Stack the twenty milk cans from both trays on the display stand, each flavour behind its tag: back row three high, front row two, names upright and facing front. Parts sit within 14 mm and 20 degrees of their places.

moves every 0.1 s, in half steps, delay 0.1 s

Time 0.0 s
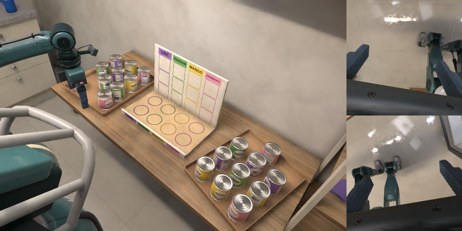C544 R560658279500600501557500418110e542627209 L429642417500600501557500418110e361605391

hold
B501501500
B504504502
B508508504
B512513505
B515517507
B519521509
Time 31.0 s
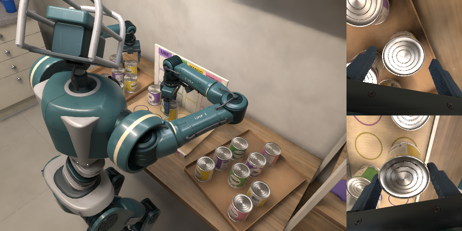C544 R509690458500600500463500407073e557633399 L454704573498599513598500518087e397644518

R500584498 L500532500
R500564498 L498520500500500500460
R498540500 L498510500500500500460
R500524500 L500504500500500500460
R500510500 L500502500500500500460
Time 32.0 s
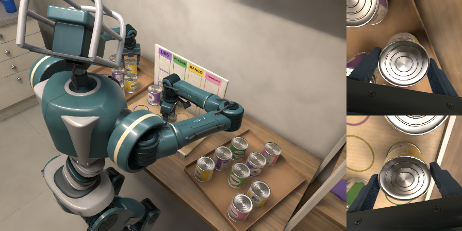C544 R509708459499600500463500407081e557643400 L454707573497599513598500518073e398646518

R503430491 L513388459500506500500
R509410480500498500500 L521394433500508500500
R522420450500496498500 L529410412500510500500
R536446417498496498500 L537422398500512500500
R550476392498494498500 L544432391500512500500
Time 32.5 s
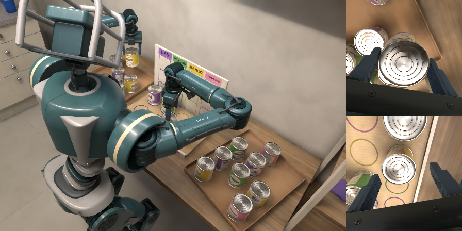C544 R512690451500600500465500406081e559634394 L459681557498599514599500511073e393636518

R556498379498494498506 L548438390500514500500
R558510374497494496500 L554446391498514500500
R559512374497492496500 L561454392498514500500
R562514376497492496500e486508338 L570474390500516500500e559476500
R564516377497492496500 L576494389500516500500
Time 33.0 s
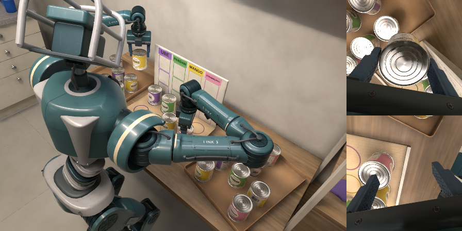C544 R528690420503600500470501404087e565635360 L473667529500599514600500499073e399630518

R566516379498492498500 L579512393500516500500
R569516381497492496500 L582522399500516500500
R571516382497490496500 L587526406500514500500
R576516385497490496500 L592526409498514500500
R582518388497490494500 L597524412498512498500
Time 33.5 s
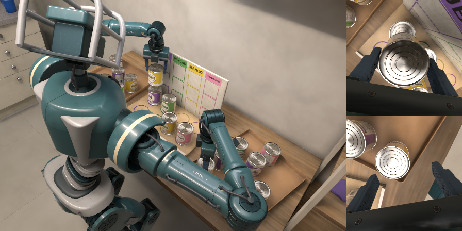C544 R546694389507600499478501402087e550639317 L496672502501599514599501485073e421629516

R583518392497490494500e405512419 L599524416500508498500
R588518396499488494500e416512437 L601524424
R591520403499488494500e436508458 L602522430
R582518421499490494500 L587518442500502498500
R564514446499492494500 L566514458
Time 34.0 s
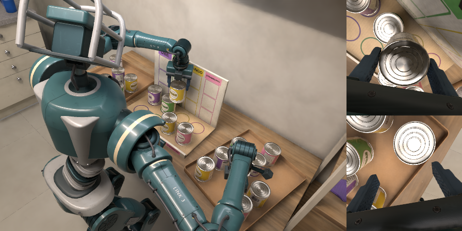C544 R570699362512599499488500401087e527641297 L522679482502599513598501480073e449631503

R536508472 L535506482
R512502490 L511500496
hold
hold
hold
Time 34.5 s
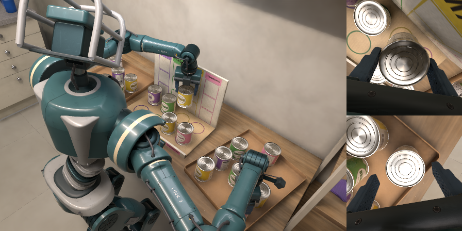C544 R576700356514599499491500400087e525641295 L529681478503599513598500479073e457632496

hold
hold
L498496500
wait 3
R500518500500498500500 L500524500
R502536500500496500500 L500552498
R502546500500496500500 L500580498
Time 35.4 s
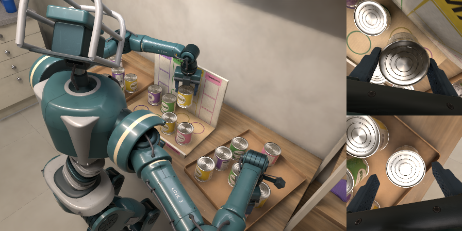C544 R576701357514599499491500400087e525641296 L528682478503599513598500479073e457633497

R500542498 L502590498
R498530498 L500584498
R500518500500500500460 L500564498498500500500
R500510500500500500460 L500540498
R500504500500500500460 L500524498
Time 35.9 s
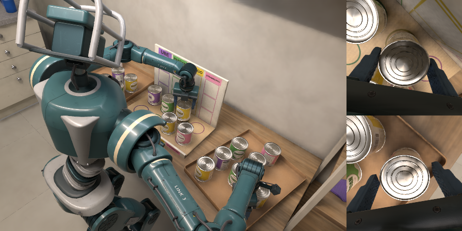C544 R576711356514599499493500400083e526640296 L529704478503599513598500480073e457643497

R500502500500500500460 L500508498
R500500500500500500490 L500502500500500500514
R500488500500500500490e496510499 L500500500500500500508
R500472500500500500490 L500498500
R499446504 L498484500
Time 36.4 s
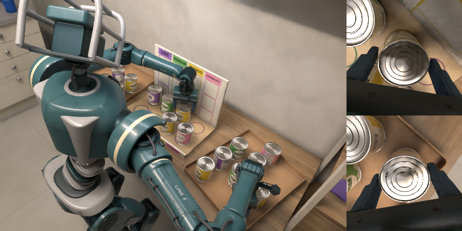C544 R576711356513599499493500400073e526640296 L529707478503599513598500480081e457645496

R496422511 L498464500
R491408530500496500500 L494432503
R486408551500494500500 L485412509
R479424577500492498500 L460420525
R474444594500490498500 L430446542498498502500
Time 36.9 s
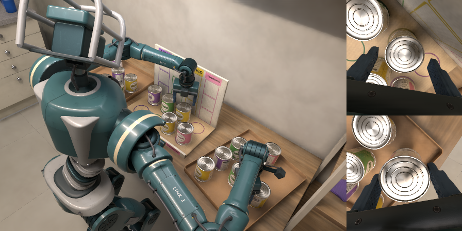C544 R575692362513599499495500400073e529640298 L527694478503599513598500479081e456638498

R469464605500488500500 L407478559496498503500
R470478609500488500500 L392502569496498501506
R468490609500488500500 L387514574494498501500
R468494609500488500500 L387516576494498503500
R468496609500488500500e563486597 L390518578494498503500
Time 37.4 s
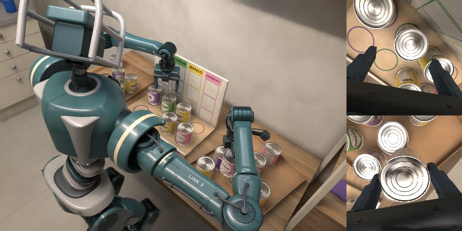C544 R567683389514599500505500400073e548638315 L503688493503599510598499481087e431636513

R468494611502488500500e556482604 L390518582496498503500
R468492611502490498500 L393518583496498503500
R468494609500490498500 L395518585494496503500
R470494609500488500500 L400516588
R470496609502488500500 L402518590496498501500e403500488
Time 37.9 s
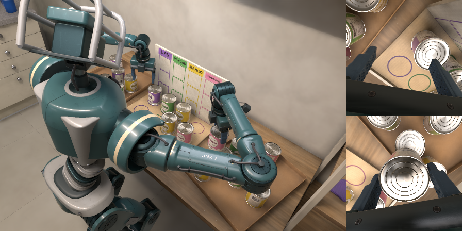C544 R558683419514599501515499401073e563635343 L475693515501600506599500483087e400639518

R468494609502488500500 L405516594496498501500
R468494609500488500500 L407516595494498501500
R470496609500488500500 L411518598494498503500
R471496604502488500500 L415516598496496503500
R476494585502490500500 L431512583
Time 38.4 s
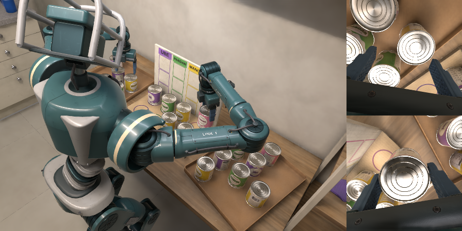C544 R549682448513599503526499403073e565632374 L450697540500600501599500484087e378640514

R482494562502494498500 L450510561498498500500
R493496532 L473506533
R500498510500498500500
L500498500
R500496498
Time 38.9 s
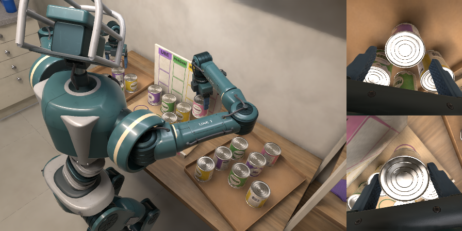C544 R545682462513599504531500405073e562632388 L438700553500600499599500486087e375641513

hold
L500500500
hold
R500496498
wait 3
R502522500 L500518500
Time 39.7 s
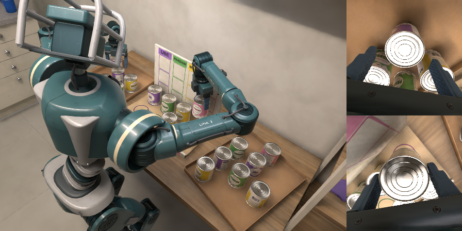C544 R545682461513599504531500405073e562632387 L438699553500600500599500486087e375641513

R502552502 L500538500
R500582502 L500548500
R500592502500500502500 L500544500
R500584500 L500532500
R500564498 L500520500500500500460
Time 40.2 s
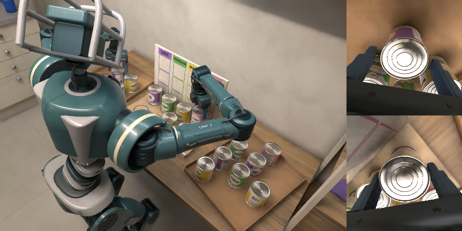C544 R545700462512599504531500405073e562639387 L438709553500600500599500486087e376644513

R498540500 L500510498500500500460
R500524500 L500506500500500500460
R500510500 L500502500500500500460
R500504498500500500514 L500498500500500500490
R500504498498500498508 L500484500500500500490
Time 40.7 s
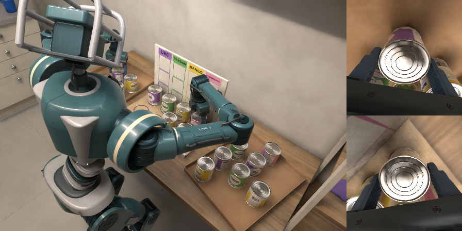C544 R545708462512599505531501405073e562644388 L438711553500600500599500486073e376645513

R500502498 L500460500500498500490
R500484500 L501422496502496498500
R500464498 L503390483502494500500e487466498
R501434496502502502500e502490498 L509382460500482500500e487462496
R508416486500502502500e505454483 L517394432500470500500e491478497
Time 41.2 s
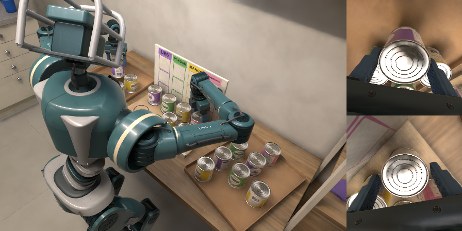C544 R545703462513599504531500405081e562643388 L438694551500600500600500490073e374640513

R522426462498504502500 L528428404500456500500e493482495
R538450437499506504500 L539460384500446500500
R556486415499510506500 L550484376500440500500
R571510407499512508506 L560492376500438500500
R581526407497512509500 L569496381500438500500
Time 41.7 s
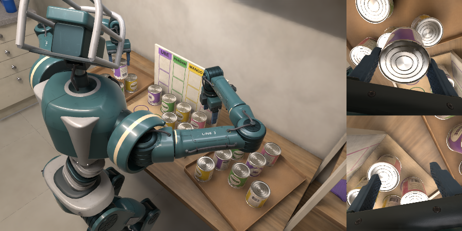C544 R555690447510600503525500403082e565636374 L448681524500600501594500535073e374636513

R591530415497514509500 L576498385500440500500
R599532426497514509500 L583498392498440500500e599486521
R603530440497514509500 L587498402498442500500e608482516
R590524458499512506500 L577496420500452498500e599484507
R569518474499508504500 L561498441500466498500e579490501
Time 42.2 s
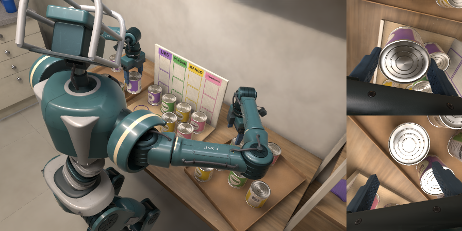C544 R580698428501600500513500401087e565640354 L469680496499600500563500578073e396633518

R537508490498504502500 L533496468500480500500
R512502498 L512498488
R500500500
hold
R500504500 L500500502
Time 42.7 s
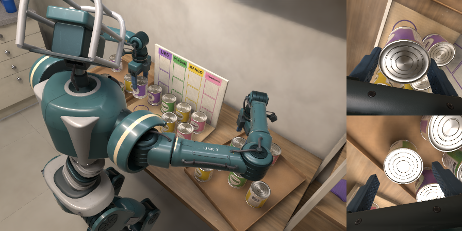C544 R587700426500600500511500401087e565641353 L475680490499600500553500585073e407632518

R498518502 L498524502500500498500
R494536503 L499552504
R496546503 L496580503
R498546500500502500500 L498594502
R500534500 L498586500
